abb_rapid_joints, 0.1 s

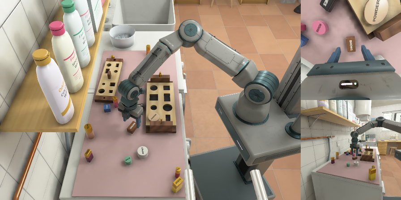R joints -129 -65 -117 92 -63 64 -15, 608 -121 69, 0 0 -100, -69 72 0, 66. Torso joints 583. Base. Camera 692 601 1038, -16 -65 -75, -97 25 -1
MoveAbsJ [-129.4,-65.0,-117.3,92.3,-63.1,64.2,-14.6], vmax, fine, tool0;
g_MoveTo 66.0;
Set_torso [582.7];
Set_base [0.0,0.0,0.0];

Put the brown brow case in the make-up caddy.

MoveAbsJ [-129.7,-66.0,-118.3,92.5,-64.1,63.1,-14.1], vmax, fine, tool0;
g_MoveTo 57.7;
